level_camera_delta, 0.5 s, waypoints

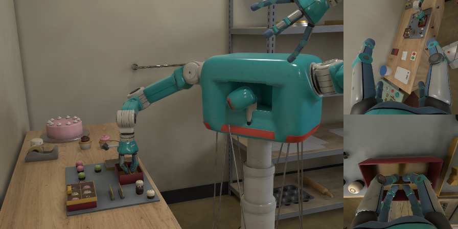R -194 560 1407, -1 100 -1, 51 1 86, 14, tips 0 -14 123, 14 0 123, 0 13 123, -14 0 123. L 236 22 878, -75 58 32, 39 -1 92, 126, tips 0 73 123, 73 0 123, 0 -73 123, -73 0 123. Base. Camera 601, -1 23 97, 100 3 0

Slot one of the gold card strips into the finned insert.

R499467485500500500505t500498500i502500500m500503500r498500500 B500500500
